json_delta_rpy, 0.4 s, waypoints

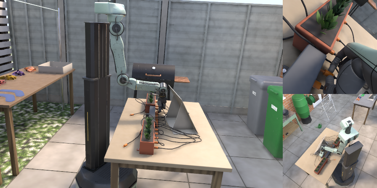R 371 282 27, 12 -19 -97, -38 90 -23, 1, tips 21 41 129, 25 68 131, 8 54 76, -13 52 68. Base. Camera 1224 -1509 803, -49 82 -30, 85 52 5

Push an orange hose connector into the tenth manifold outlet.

{"arm": {"position": {"x": -7.6, "y": -3.3, "z": -0.1}, "rotation": {"roll": 0.5, "pitch": -0.4, "yaw": -2.1}, "grip": 0.00, "thumb": {"thumb_x": 1.9, "thumb_y": 9.0, "thumb_z": -3.5}, "index": {"index_x": 1.2, "index_y": -8.7, "index_z": -4.7}, "middle": {"middle_x": 0.0, "middle_y": 0.0, "middle_z": -0.1}, "ring": {"ring_x": 0.0, "ring_y": 0.1, "ring_z": 0.0}}}
